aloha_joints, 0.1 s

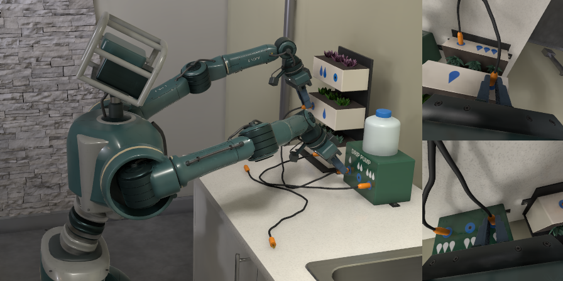R joints 105 -1 -112 53 -100 57 -119, 696 16 59, 67 3 -74, -3 100 1, 13. L joints 114 20 -108 28 -74 81 -172, 697 296 182, 41 0 -91, -2 100 -1, 13. Torso joints 306. Base. Camera -196 -1672 791, 26 91 -33, 96 -27 2
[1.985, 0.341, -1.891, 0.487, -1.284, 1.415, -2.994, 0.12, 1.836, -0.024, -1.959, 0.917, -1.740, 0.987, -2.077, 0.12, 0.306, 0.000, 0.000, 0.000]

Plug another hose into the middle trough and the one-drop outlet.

[1.981, 0.334, -1.888, 0.471, -1.286, 1.391, -3.001, 0.00, 1.824, -0.031, -1.960, 0.891, -1.747, 0.969, -2.089, 0.00, 0.306, 0.000, 0.000, 0.000]
